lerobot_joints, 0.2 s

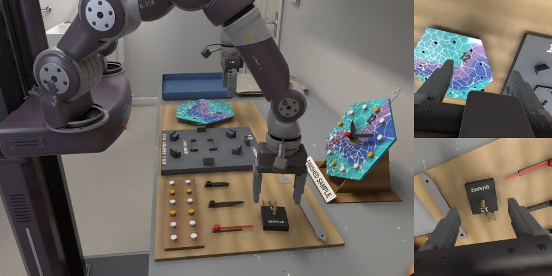R joints 16 43 16 87 0 34 -96, 486 -311 79, 0 0 -100, -98 18 0, 78. L joints 7 34 10 99 0 37 -7, 475 239 141, 0 0 -100, 0 -100 0, 94. Torso joints 716. Base. Camera 262 -889 530, 11 88 -46, 99 -12 0
{"right_j1.pos": 16.1, "right_j2.pos": 42.5, "right_j3.pos": 16.2, "right_j4.pos": 87.2, "right_j5.pos": 0.2, "right_j6.pos": 33.8, "right_j7.pos": -95.9, "right_grip.pos": 83, "left_j1.pos": 7.0, "left_j2.pos": 34.4, "left_j3.pos": 9.7, "left_j4.pos": 98.7, "left_j5.pos": 0.0, "left_j6.pos": 37.2, "left_j7.pos": -7.0, "left_grip.pos": 100, "t1.pos": 715.6, "forward.pos": 0.0, "left.pos": 0.0, "turn_left.pos": 0.0}

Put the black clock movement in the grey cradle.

{"right_j1.pos": 16.1, "right_j2.pos": 43.9, "right_j3.pos": 16.7, "right_j4.pos": 86.6, "right_j5.pos": 0.2, "right_j6.pos": 32.7, "right_j7.pos": -95.9, "right_grip.pos": 83, "left_j1.pos": 7.0, "left_j2.pos": 34.5, "left_j3.pos": 9.7, "left_j4.pos": 98.6, "left_j5.pos": 0.0, "left_j6.pos": 37.2, "left_j7.pos": -7.0, "left_grip.pos": 100, "t1.pos": 715.6, "forward.pos": -0.1, "left.pos": 0.0, "turn_left.pos": 0.0}
